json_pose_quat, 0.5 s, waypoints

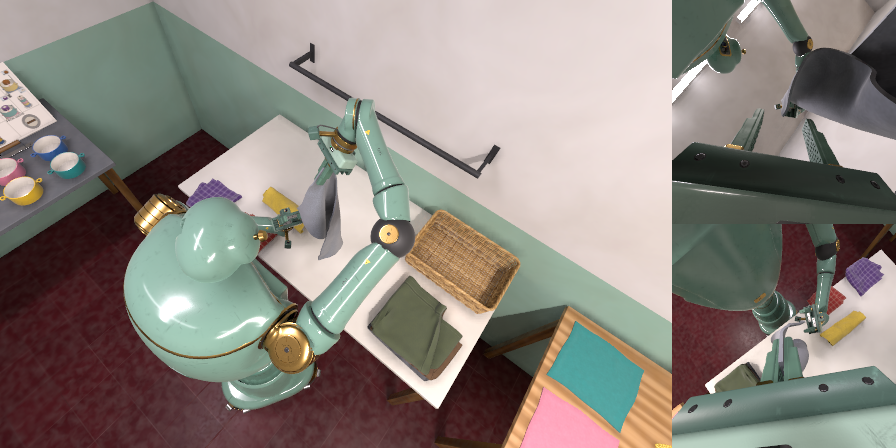R 386 -4 583, -42 20 -89, 42 91 0, 3. L 354 79 342, -7 -45 89, 91 -40 -13, 55. Base. Camera -42 -366 1288, 42 29 -86, 64 -76 6
{"right": {"position": [0.386, -0.004, 0.583], "rotation": [0.233, -0.209, -0.948, -0.053], "gripper": 0.003}, "left": {"position": [0.354, 0.079, 0.342], "rotation": [0.519, 0.153, 0.177, -0.822], "gripper": 0.055}, "base": [0.000, 0.000, 0.000]}

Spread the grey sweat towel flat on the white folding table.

{"right": {"rotation": [0.233, -0.208, -0.948, -0.052], "gripper": 0.001}, "left": {"position": [0.354, 0.080, 0.342]}}
